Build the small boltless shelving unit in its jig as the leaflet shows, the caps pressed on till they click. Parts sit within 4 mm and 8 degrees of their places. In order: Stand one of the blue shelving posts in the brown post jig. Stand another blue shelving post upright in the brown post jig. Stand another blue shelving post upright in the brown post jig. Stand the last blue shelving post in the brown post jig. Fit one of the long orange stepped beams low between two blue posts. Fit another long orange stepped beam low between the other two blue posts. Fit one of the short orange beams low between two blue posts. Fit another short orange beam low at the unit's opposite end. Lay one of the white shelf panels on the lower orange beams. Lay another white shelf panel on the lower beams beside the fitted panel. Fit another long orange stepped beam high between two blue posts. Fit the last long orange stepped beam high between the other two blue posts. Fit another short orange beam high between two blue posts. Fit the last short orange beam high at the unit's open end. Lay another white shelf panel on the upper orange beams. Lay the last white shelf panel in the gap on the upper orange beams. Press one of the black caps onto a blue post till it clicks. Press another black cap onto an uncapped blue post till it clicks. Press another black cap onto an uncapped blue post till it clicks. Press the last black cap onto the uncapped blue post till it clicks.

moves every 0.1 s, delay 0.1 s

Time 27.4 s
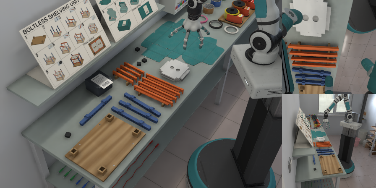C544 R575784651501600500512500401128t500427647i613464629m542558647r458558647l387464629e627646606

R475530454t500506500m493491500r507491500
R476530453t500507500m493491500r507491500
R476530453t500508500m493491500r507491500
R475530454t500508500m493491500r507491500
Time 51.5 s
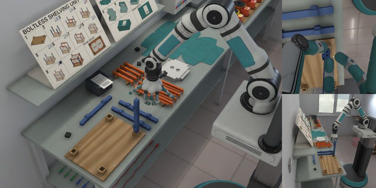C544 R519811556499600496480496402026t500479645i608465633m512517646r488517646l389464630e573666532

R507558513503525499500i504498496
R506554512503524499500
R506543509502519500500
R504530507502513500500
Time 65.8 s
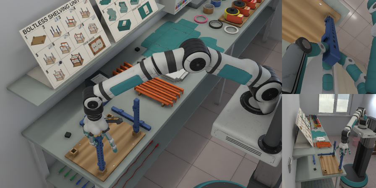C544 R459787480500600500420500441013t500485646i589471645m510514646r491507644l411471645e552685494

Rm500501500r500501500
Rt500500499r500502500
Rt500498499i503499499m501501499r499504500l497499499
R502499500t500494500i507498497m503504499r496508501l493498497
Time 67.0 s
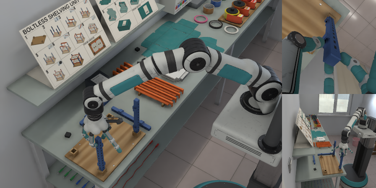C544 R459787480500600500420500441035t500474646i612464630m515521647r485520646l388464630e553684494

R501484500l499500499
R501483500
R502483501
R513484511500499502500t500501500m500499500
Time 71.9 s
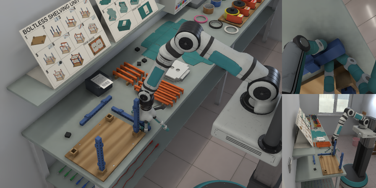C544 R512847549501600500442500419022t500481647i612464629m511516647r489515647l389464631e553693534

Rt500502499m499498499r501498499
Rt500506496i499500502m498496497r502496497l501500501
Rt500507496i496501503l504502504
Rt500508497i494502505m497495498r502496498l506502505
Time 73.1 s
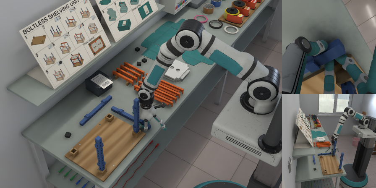C544 R512843550501600500442500419019t500483647i599468640m510514647r490515647l402468641e555688533

R497468503i496502503l502501501
R495464505
R493461507
R489457510i498500501m499495498r501494498l503501502
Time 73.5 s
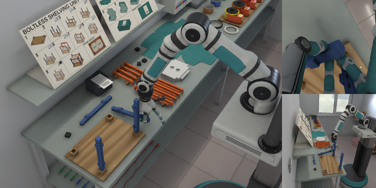C544 R510829551500600500442500419019t500482647i595470642m509514647r490514647l404469642e561678531

R485455512
R481456515
R477457518
R472460521m501495498r501494497
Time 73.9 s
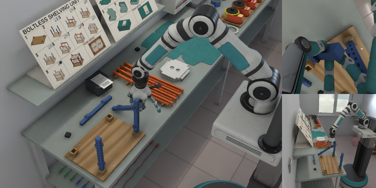C544 R504813556500600500442500419018t500482647i594469643m509514646r490514647l406470643e565672531

R469463524
R466468526
R465473527
R465478527
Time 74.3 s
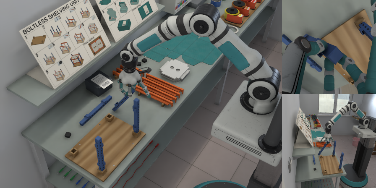C544 R490797565501600500442500419018t500482647i593469643m510513646r490514647l406470643e565674533

R465483527500500501500
R468488525m497496498r501498499l500500499
R473493522m495495497r500501500
R484496513
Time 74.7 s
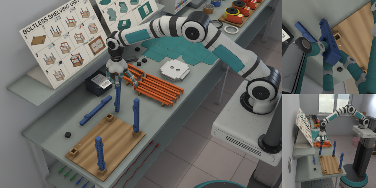C544 R473790578501600500442500419016t500484646i593469643m512514647r490510645l407470643e557688539

hold
R501497500m496493497r502501500
hold
R502496500t500507497i501500499m495491495r504499499l499500500
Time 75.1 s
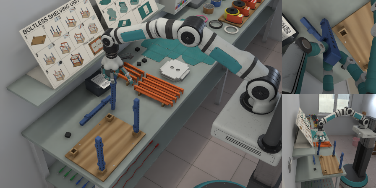C544 R470790580500600500442500419016t500484646i593469643m511515647r490511645l406470642e556690539

R501483498500502500500t500515491i503499498m489485490r508492494l497499499
R502469494500505500500t500524484i502500499m484479483r513485488l499499500
R503465481500514500500t500526481i499501501m483477480r513484486l502501501
R504471468500523500500i496501502m482477480r512486488l505501502
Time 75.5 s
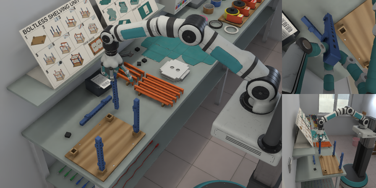C544 R470781578500600500437500422013t500486645i595469642m512514647r493509644l404469642e559684536

R503479458500529500500i495501502m482476480r512487489l505502502
R502485456500533500500i496501502l504501502
R501489455500534500500
R501490456500534500500
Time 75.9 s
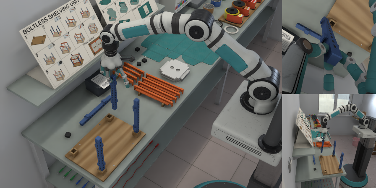C544 R471774562500600500413500451013t500487645i591470644m512514647r493509644l409470644e561676529

R502491456500534500500t501524483m482476479r513488489
R502491455499534500500
R502491455499534500500
R502491456500534500500
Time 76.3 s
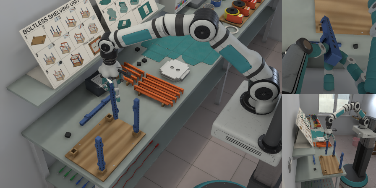C544 R471770541500600500400500506013t500487645i590471645m512514647r493509644l410471645e564669518

R502492456500534500500t501524483i499501500m481476479r513489490
R501492455500534501500
R501492456500533501500
R502493459499531500500t501524483m481475478r514489490
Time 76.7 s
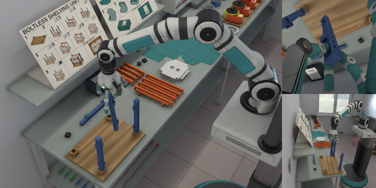C544 R471768524500600501412499548013t500487645i589471645m512514647r493510644l410471645e565667512

R502494467499526500500
R502495477500519500500t501524483m480475477r513490490
R502496488500510500500t501524483r513490490
Rt501523483m479475477
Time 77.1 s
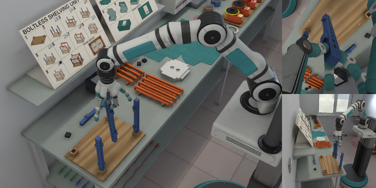C544 R471766509500600501437499577013t500487645i589471645m512513647r494510644l410471645e566665506

R501498500t501523483m479475476
Rt502523483m478475476
Rt502523483
Rt502523483m478475475 B505504500
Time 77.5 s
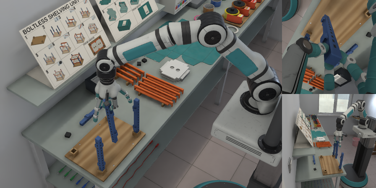C544 R471766508500600501439500579013t500487645i589471645m512513647r494510644l410471645e566666506

Rt502523484 B514512500
Rt502523484m478474475r513491491 B525521499
Rt502523484 B533529499
Rt502523484m477474474 B539534499
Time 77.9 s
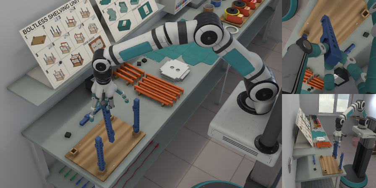C544 R462765507500600501439499579013t500487645i589471645m512514647r494510644l410471645e554666505

Rt502523484 B543537500
Rt502523484 B545538499
Rt502523484m477474473 B544538499
Rt502523484 B540535499
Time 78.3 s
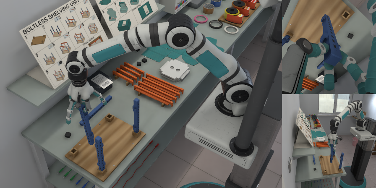C544 R437766505500600501439500579013t500487645i589471645m512514647r493510645l410471645e529666503

Rt502523484r513492491 B535530500
Rt502522484m476473472 B527523500
Rt502522484 B518515500
Rt502522485
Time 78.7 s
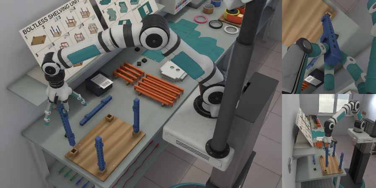C544 R418766504501600501439500579013t500487645i589471645m511514647r493510645l410471645e514665501

Rt502522485
Rt502522484m476473471
Rt502522485m475473471r513493492
Rt502522485
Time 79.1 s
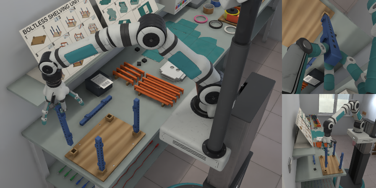C544 R419765504500600501439499579013t500487645i589471645m511514647r493510644l410471645e514665501

Rt502522485m475473470
Rt502522485
Rt502522485m475472470
Rt502522485
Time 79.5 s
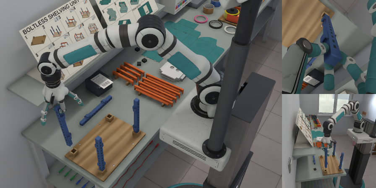C544 R418766504500600501439500579013t500487645i589471645m511514646r493510645l410471645e513665501

Rt503522485m475472469
Rt503522485r513494492
Rt503522485
R503498500t503522485
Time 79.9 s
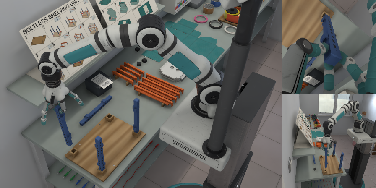C544 R418766504500600501439500579013t500487645i589471645m511514646r493510645l410471645e513666501

R504499499t503522485r513494493
R504501499t503522485
R503505499499500500500t503522485
R503509500t503521486
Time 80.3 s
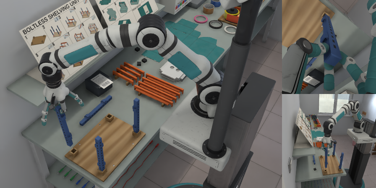C544 R418766503500600501439499579013t500487645i589471645m511514646r493510645l410471645e513665501

R503512500t503521486
R502513500t503521485m475472468
R502512500t503521486m474471468r513495493
R502510500500500501500t503521485m474472468
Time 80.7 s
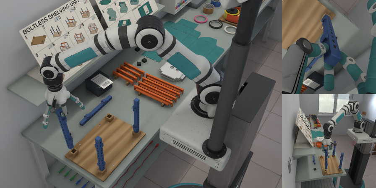C544 R419772503501600500439500579013t500487645i589471645m511514646r493510645l410471645e512667501

R502508500t503521485
R502506501t503521485
R501504501t503521486m475471468
R501502500t503521486
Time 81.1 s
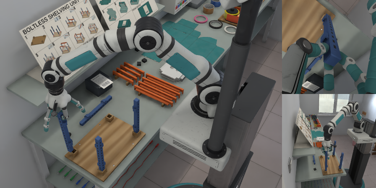C544 R419776503500600500439500579013t500487645i589471645m510514646r492510645l410471645e511668501

R502500500t503521486r514496494
Rt503521486
Rt503521486
Rt503521486
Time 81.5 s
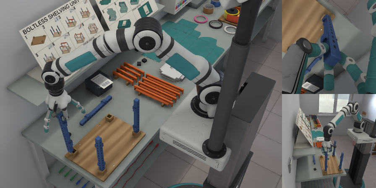C544 R419777503500600500439500579013t500487645i589471645m510514646r493510645l410471645e511668501

Rt503521486m475471467
Rt503521486
R502498500t503521486
Rt503521486r514497494
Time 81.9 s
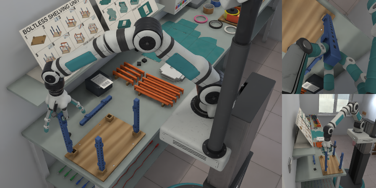C544 R419777503500600500439500579013t500486645i589471645m510514646r493510645l410471645e511668501

Rt503521486
Rt503521486
Rt503521486
Rt503521486
